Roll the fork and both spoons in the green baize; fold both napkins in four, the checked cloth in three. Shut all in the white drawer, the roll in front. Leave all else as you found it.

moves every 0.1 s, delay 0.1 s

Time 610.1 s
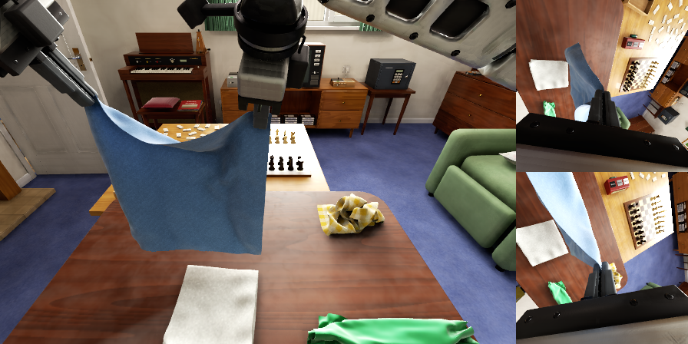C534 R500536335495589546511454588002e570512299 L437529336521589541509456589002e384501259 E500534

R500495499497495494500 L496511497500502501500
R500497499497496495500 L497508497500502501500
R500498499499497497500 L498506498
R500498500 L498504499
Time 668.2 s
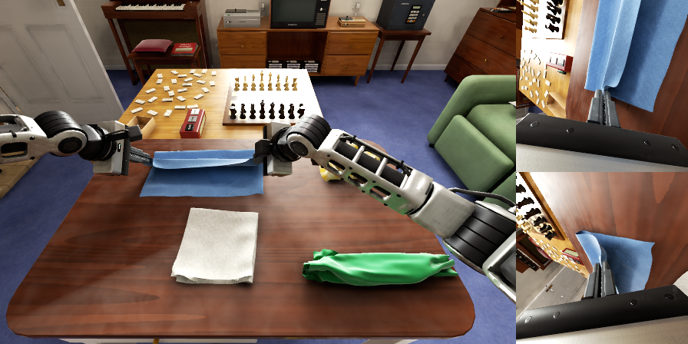C546 R498605360458573553500559419002e579575287 L426607362521579557501559419002e382532273 E500546

R500512489501500500500 L500511489501500500500
R500511490501500500500 L500510491
R500511490501500500500 L500510491501500500500
R500511491501500500500 L500509491501500500500
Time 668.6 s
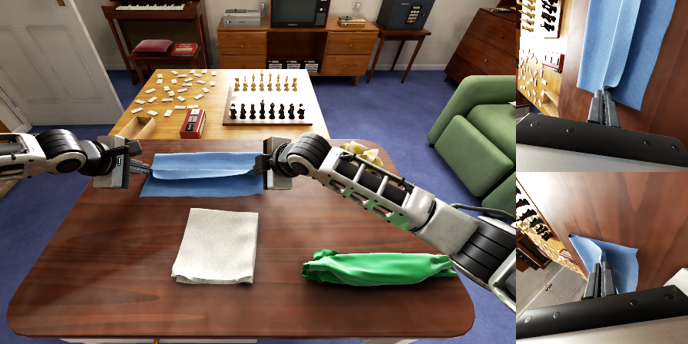C546 R498610356458572555500560420002e580579284 L426611357521578559501560420002e380534271 E500546

R500510492501500500500 L500509492501500500500
R500509492 L500509493501500500500
R500509493 L500509493
R500508494 L500507494
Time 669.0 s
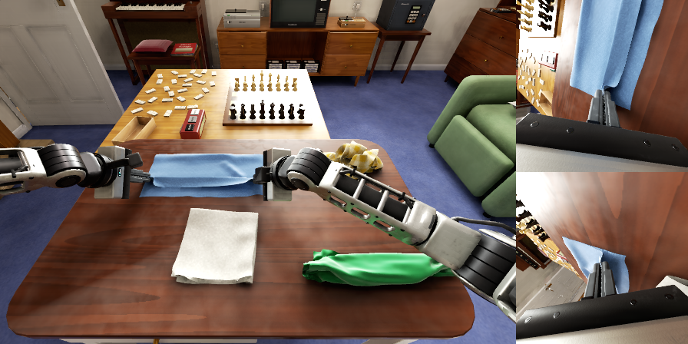C546 R498614352458572555500561421002e581581282 L426615354521577560500561421002e380536270 E500546

R500506496 L500506496
R501504497 L500504497
R501504498500500500506 L500503498
hold
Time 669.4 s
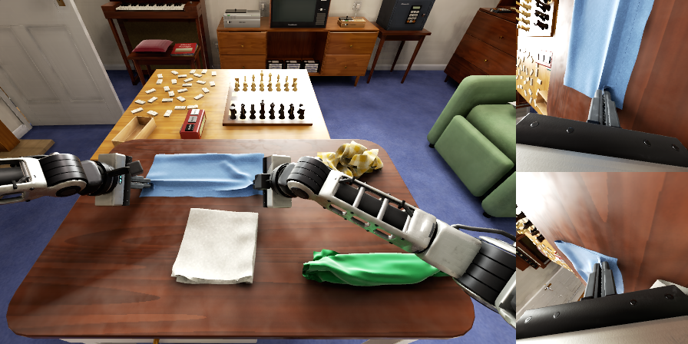C546 R498616351457571556500562421002e581582280 L426617352521577560501561421002e379538269 E500546

hold
R500502500499500499506
hold
hold
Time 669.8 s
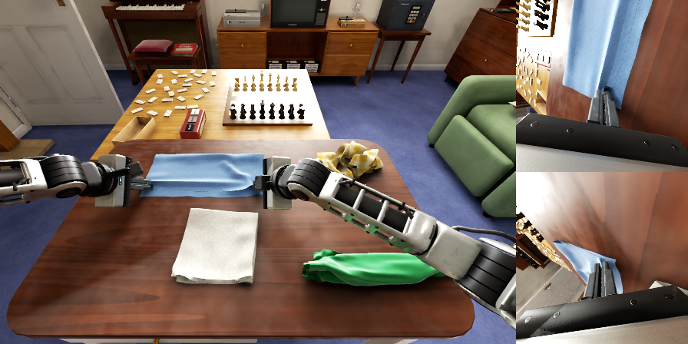C546 R498617350458571556501562421003e581582280 L426618352521577560500561421002e379538269 E500546

R501501500
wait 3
L500500499
R501501499 L500500498
R501500497 L499500497
R501500496 L499499496
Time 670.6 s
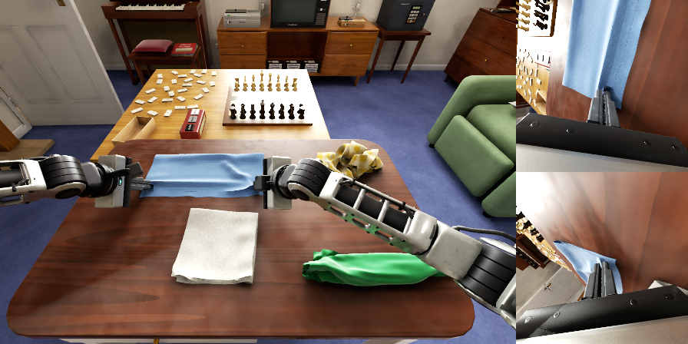C546 R498617350458571556501562421002e581582279 L426618351521577560500561421002e379538268 E500546

R501499496500500500500 L499499495
R501499496 L500499495
R501500497 L500500496
R501500498 L499500498
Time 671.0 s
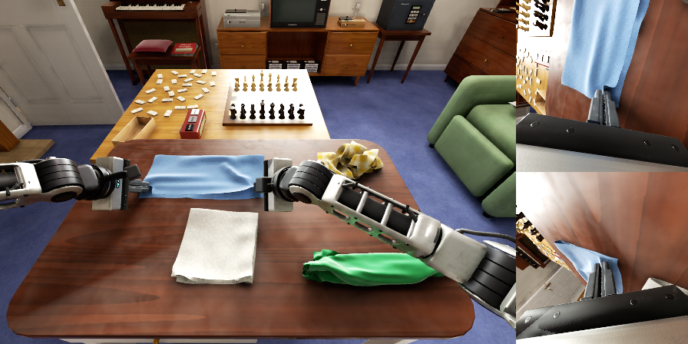C546 R498616348457571556501562421002e582583278 L426617349521577560500561421002e378538266 E500546

hold
hold
hold
R500500500500500500513 L500500500500500500513
hold
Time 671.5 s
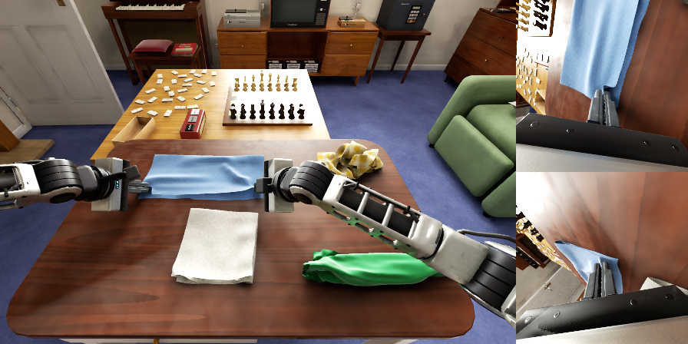C546 R499616348457571556501562421002e583583278 L426617349521577560500561421002e378538266 E500546

L500499500
hold
R499499500
L500501499
R500498499 L500500499
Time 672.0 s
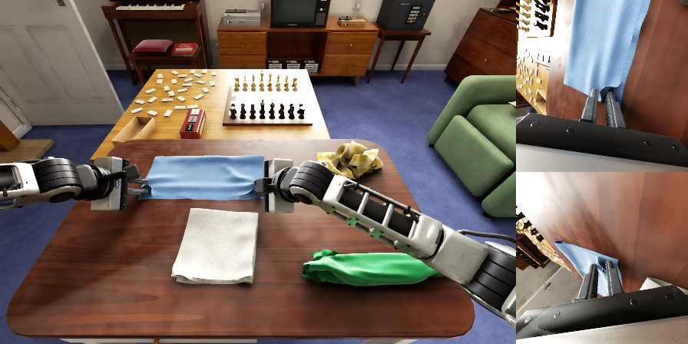C546 R499616348457571556501562421015e583583278 L426617349521577560500561421014e378538266 E500546

hold
R500499500 L500499500
L500499500
hold
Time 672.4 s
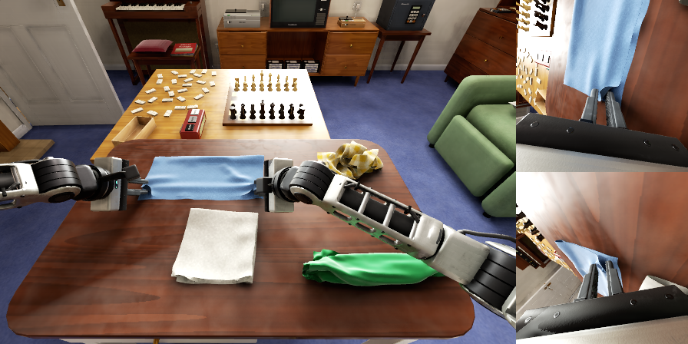C546 R499616347457571556501562421015e583583278 L426617349521577560500561421015e377537266 E500546

hold
R501499499 L500499499
R502498497e504497501 L499499497
R503498494 L499498494
R504496493 L499496492
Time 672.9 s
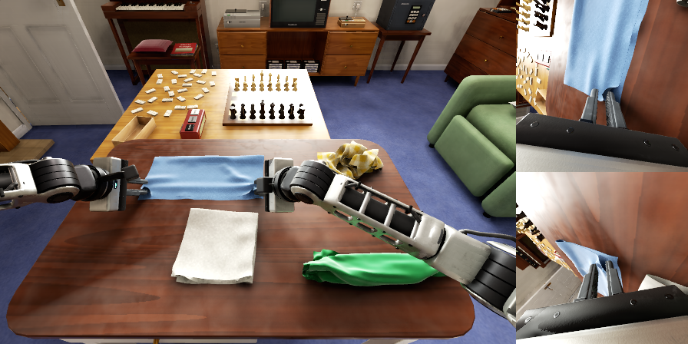C546 R499615347457571556501562421015e583582278 L426616348521577560500561421015e377537265 E500546

R505494492 L499494491
R506491491 L498491491
R506489492 L499488491
R506487493500499498500 L499486492500500501500
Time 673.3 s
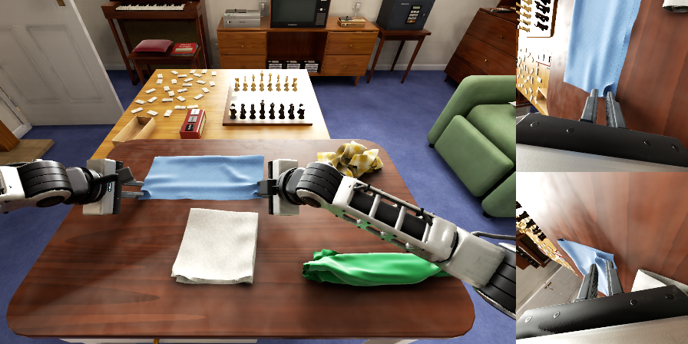C546 R502612343457571556501562421015e587581277 L425613344521577560501561421015e375536260 E500546

R505485494501497495500 L501483495499502503500
R504483496502495492500 L503481498499504506500
R503483497503493490500 L505479500498506507500
R502484498504492488500 L505480501498506508500
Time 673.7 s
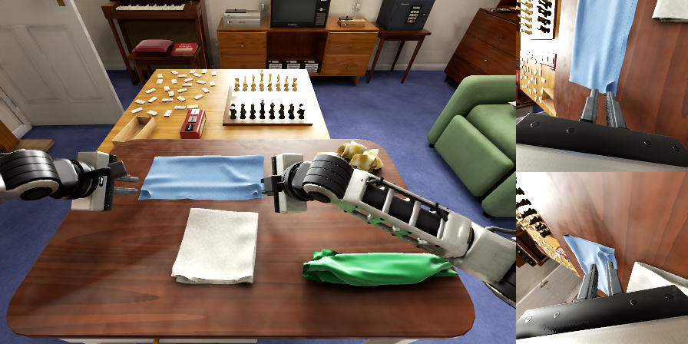C546 R503605341461574555510563423015e589577280 L426605342519579558494560420015e374533258 E500546

R501487499503494490500e499487513 L505484501498505506500
R501492500502496494500e499492508 L503490501499503504500e502492505
R501496500501498497500e500495504 L501495501499502502500
R500499500500499499500
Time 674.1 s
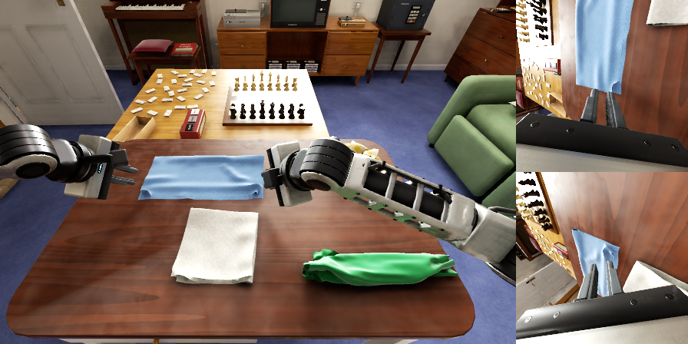C546 R504600340465576555524564427015e589573283 L427599342516582555484557420015e375530260 E500546

R500500500
hold
R500500500500500500527 L500500500500500500527
R500500500500499499500 L502500502500501502500
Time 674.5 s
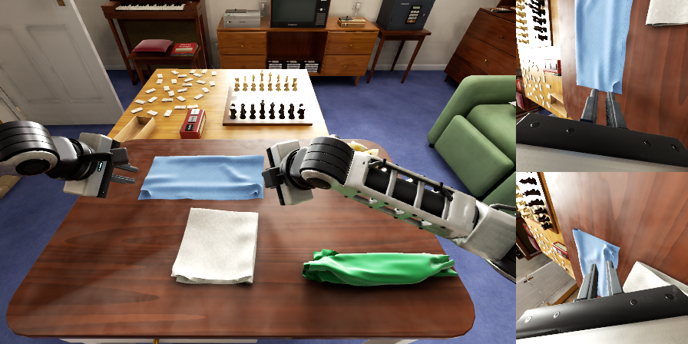C546 R504600340466576555525564427020e589573284 L427599342516582555483557419015e375530260 E500546

R499500500500497497500 L505499504500503503500
R499501500501494494500 L509498507500507505500
R499501501502491491500 L513497509499510508500
R500501501502489489500 L516496512499512510500
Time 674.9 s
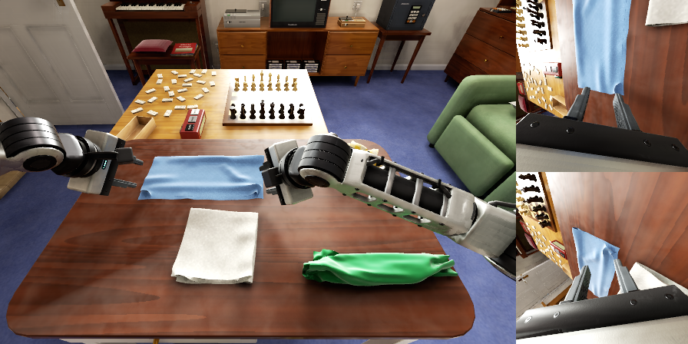C546 R504600340467577554531563429042e588572285 L429599344515583554476556420042e376529263 E500546

R500501501502488488500 L518495514498513511500
R499501501503488488500 L519495514498514511500
R499501501503488488500 L519496514499514511500
R499501501502487487500 L519496515499514511500
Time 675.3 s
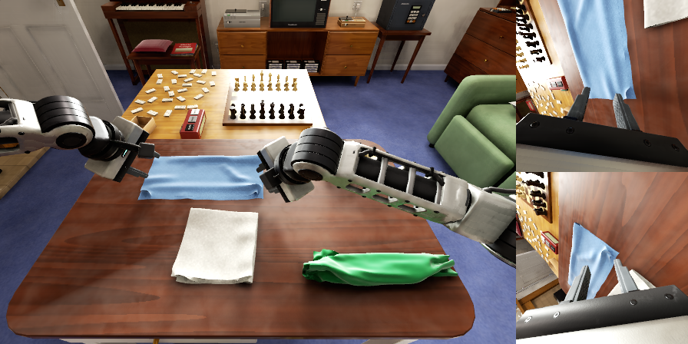C546 R504601341471581552553558439042e586568288 L437597349512586549453548426042e382526274 E500546

R499501501502487487500 L519495515498514512500
R500500501502488488500 L519495515498514512500
R500501500503488488500 L519495514499514511500
R499501501503487487500 L520496514499515511500
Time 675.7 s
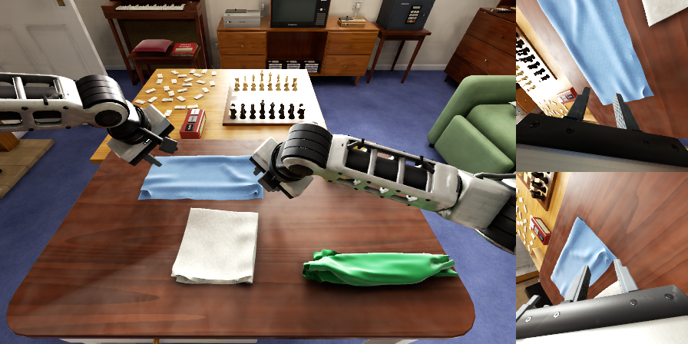C546 R503601341477584550574548453042e584565292 L445595356506589545431536437042e392523285 E500546

R499501502502487487500e493488509 L521497515498515511500
R498502502501488488500 L524499516498514511500
R497503503501489489500 L527502515498515510500
R497505504500489490500 L530506515498516509500e535499519
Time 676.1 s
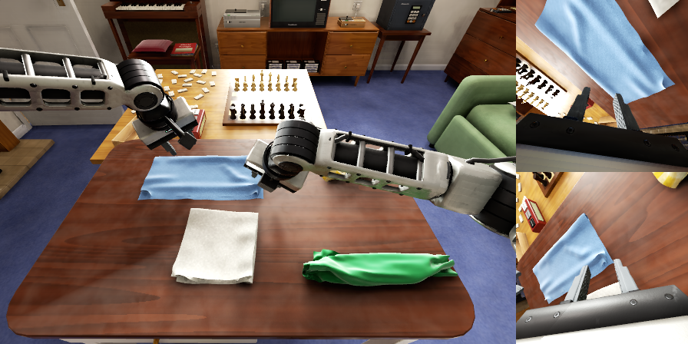C546 R502602342485586549591532472042e580560296 L456594363500591541412520457042e407521296 E500546

R497506504500489491500 L533508516498516509500e539503519
R496506505500489491500 L535509516498515509500e540508517
R496507504500489491500 L535510515497515508500e543511516
R495507505500490491500 L535511515498514507500
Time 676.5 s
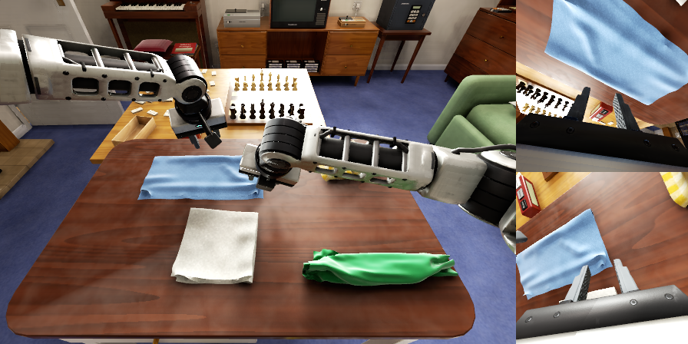C546 R501604344489588547597520486042e577558298 L469597369497592538403507475042e420522302 E500546

R496507505500492492500 L536513514498512506500
R496508506500494494500 L537517511499509505500
R497509506500495496500 L536520509500507504500
R496509505500496497500 L533520507500504502500
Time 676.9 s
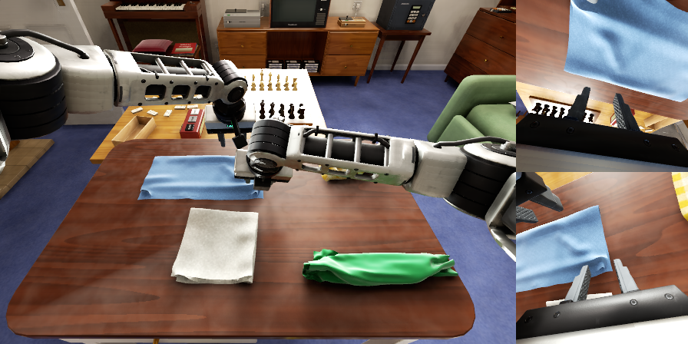C546 R499608346494589545600508499042e572557300 L486604376495593535400497495042e444532306 E500546

R497508505500498498500 L528518505500502500500
R498506504500499499500 L520513503501501500500
R499504502500499499500 L513508502
L506504502
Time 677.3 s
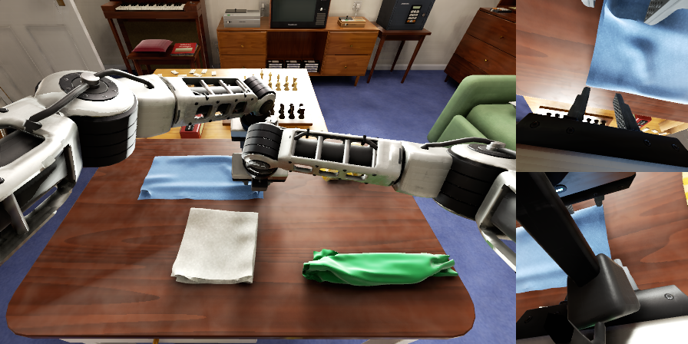C546 R498611348494589545600505502042e570557300 L496610377495594535400496498042e454538305 E500546

L502501501
hold
R500500500
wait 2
R500502500 L500502500
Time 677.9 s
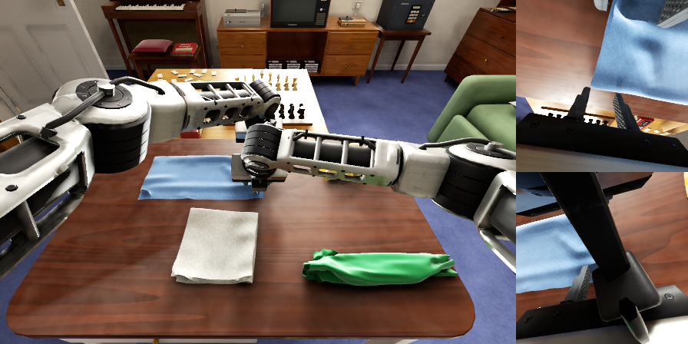C546 R498611348495589545600504503042e569557300 L498611378495593536400496498042e457539305 E500546

R499505500 L500505499
R499509499 L501510498
R499511499e499502499 L502512497
R500511500 L502512497
